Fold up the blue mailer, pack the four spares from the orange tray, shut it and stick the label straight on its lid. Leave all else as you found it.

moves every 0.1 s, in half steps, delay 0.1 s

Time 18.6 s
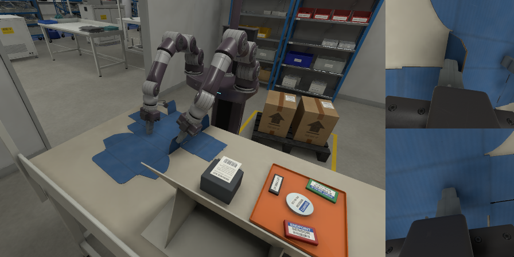C533 R445644456491599489422499562000e473545512 L484632426460591508428463558000e538534464

R497512506 L459522531493502475500
R479494519502500498500 L466532528491502477500
R455476536504502499500 L473536522487500478500
R434474552506502497500 L479532517484500482500
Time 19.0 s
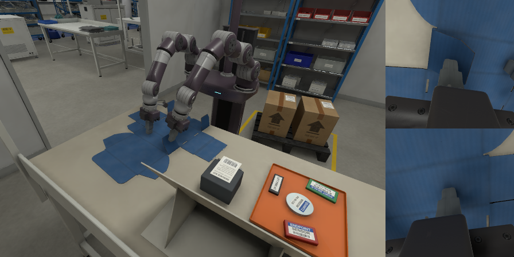C533 R443643458491599490422499562000e472544513 L476637432475597502424479561000e528537469

R425486562508500497500 L488526513484500484500
R420496566510500497500 L495522509488500486500
R419500564511500495500 L497518504491500491500
R419500564509500495500 L500510502
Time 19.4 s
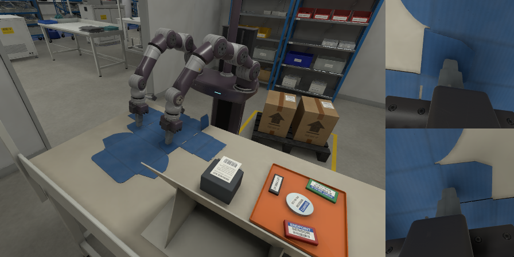C533 R426640472495600497422498563000e461543520 L473644435489599491422497562000e520541473

R425502560509500495500 L502510502
R455514536506500497500
R484524512
R500526502
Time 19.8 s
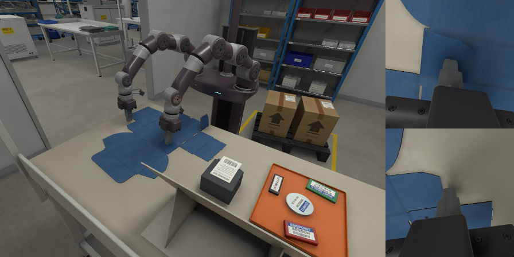C533 R413642482498600501422498562000e454547523 L473644435490599490422499563000e520541473

R502520500
R502510500
hold
hold
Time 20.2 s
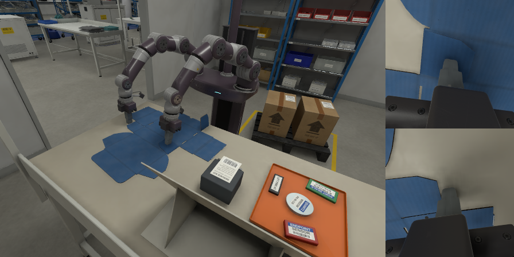C533 R413645482498600502422497562000e453549522 L473644435490599490422498563000e520542473

R506508499500502500500
R512506500500504500500
R514506498
R515504496
R515498496499500496500
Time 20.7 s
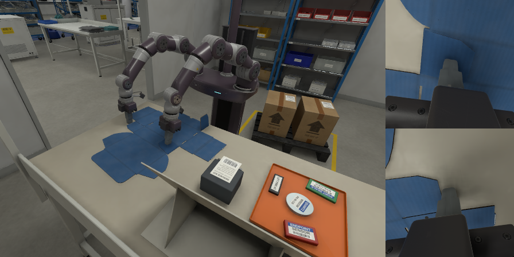C533 R413645482497600502423497564000e454548522 L472644435490599490422499563000e520541473

R511490495495500493500
R509480495489500492500
R511474493483500492500
R513470492477502491500
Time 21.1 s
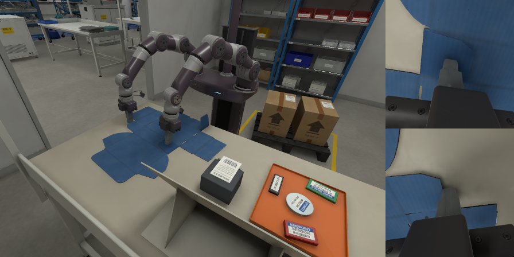C533 R415643481501600498423502563000e454546524 L472644435490599490422499563000e520541473

R515468492471502488500
R518466488470504486500
R520466487472504486500
R525470483474504486500
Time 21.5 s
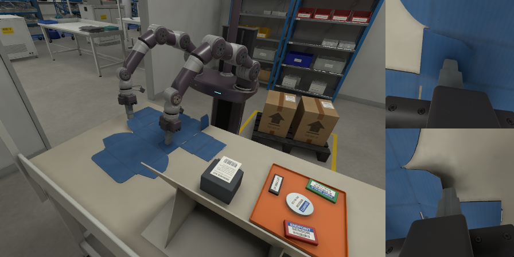C533 R417636480508597478424520562000e453539530 L473644435490599490422499563000e520541473

R529474480478504487500
R532480476486502488500
R534486474489500488500
R538494473495500493500
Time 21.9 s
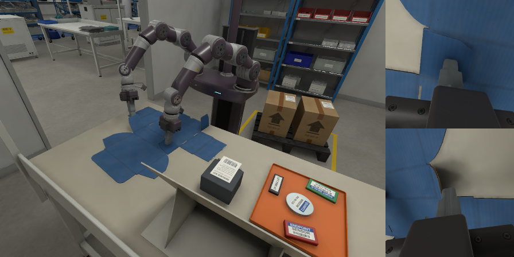C533 R422631475515591462428536559000e454536533 L473644435490599490422499563000e520541473

R540500471500500500500
R543502468505500507500
R545504464511500512500
R545512466516498512500
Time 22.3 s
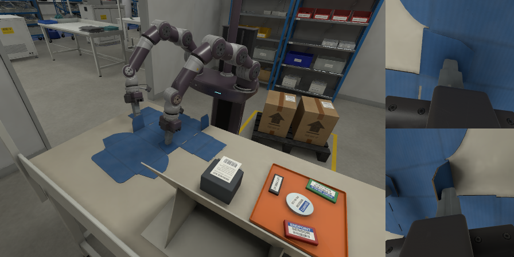C533 R430630469516591462428537559000e458535529 L473644435490599490422498563000e520541473

R541522469521496511500 L504504501
R534530472520498515500 L516472490501500504500
R529536478518498519500 L532438476501502508500
R522532485513498520500 L554432459499502510500
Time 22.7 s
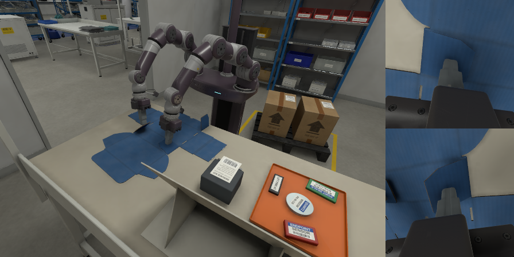C533 R439637461506597478424518563000e467539519 L474640433488599490422497563000e524536473

R515526492511500520500 L567452451497504510500
R508522497510500516500 L553478455495516503500
R504514501507500509500 L529496464492528499500
R488476511500500502500 L509504475490532497500
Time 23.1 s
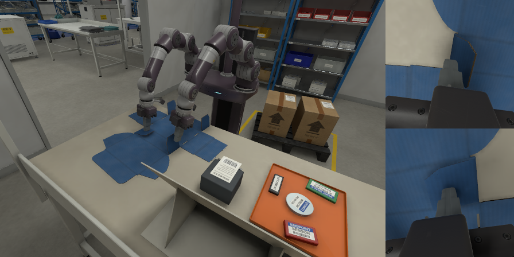C533 R441642459494599486423504563000e471542515 L485632425482598489426494567000e532531470

R472442524494500497500 L500504482491534495500
R454434540490500499500 L496502487491534495500
R446452553492500501500 L495504491488534496500
R463476564502502498500 L493504491488536496500
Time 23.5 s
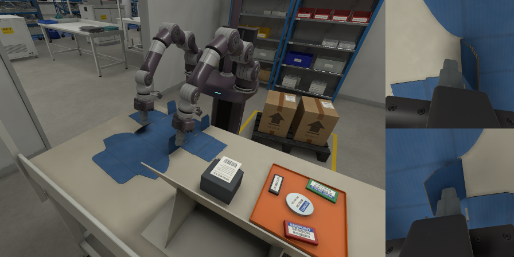C533 R435632465493598483423506563000e468532523 L485633419482598487448502586000e532534468

R493494568515502494500 L493504491491536495500
R529506567525500491500 L493504489491534495500
R557508558528498490500 L493504489490530497500
R545504537519498495500 L497502494492520497500
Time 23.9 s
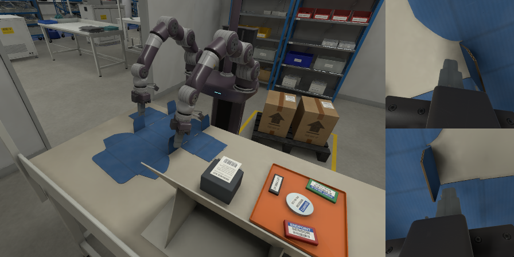C533 R436631479498600494423502564000e469529526 L483634417482597485473510596000e531536467

hold
hold
hold
R532504486500500498540 L498500498496514499500
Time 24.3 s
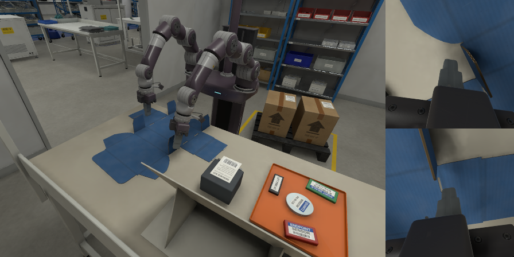C533 R440632482500600500423500564000e469529525 L483635416482597484479512597000e530536467

R565510471500500500540 L495502493492528497500
R577514466500500500540 L493504489491534495500
R575514466500500500540 L493504489489534494500
R574514464500500500540 L493504491489534494500
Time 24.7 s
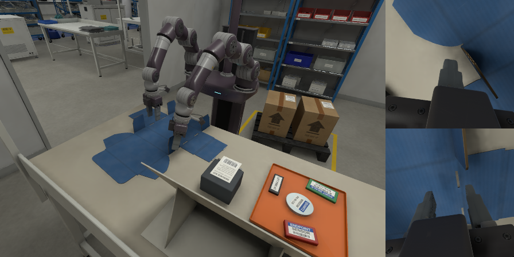C533 R452634475500600500423500564064e477530520 L482636414481597483499518598000e530538466

R574514464500500500515 L491504491489534492500
R573514466 L491504491489534492500
R569516469498500498500 L493504491491534495500
R543518480 L491502491491534495500
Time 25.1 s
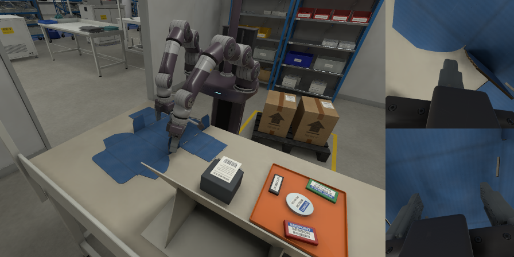C533 R468638467499600501423499564094e485534515 L480637412481596480526525593000e528540465

R515522494 L489504492489534492500
R502522502 L484504496489534492500
R499522504 L480502501489534492500
R500522502 L465502517491528495500
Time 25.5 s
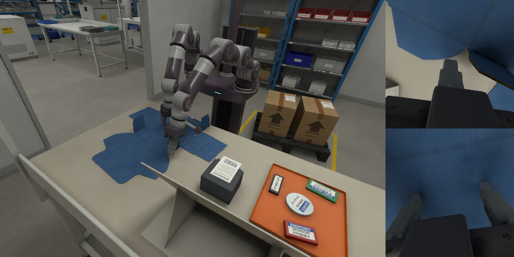C533 R472642465500600500423500564094e486537513 L477638410481596478547529583000e527543465

R500520502 L451502532492518497500
R499514504 L464500525496510497500
hold
hold
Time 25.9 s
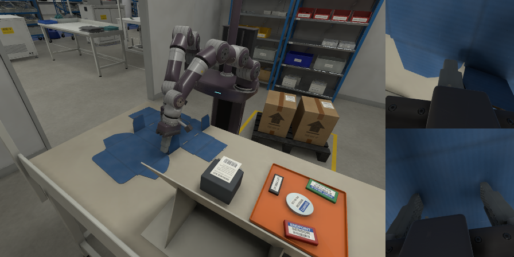C533 R472644465500600500423500563094e485538512 L469638415480595476561531573000e523545468

hold
L511498506
L521494511500498500500
L518482513
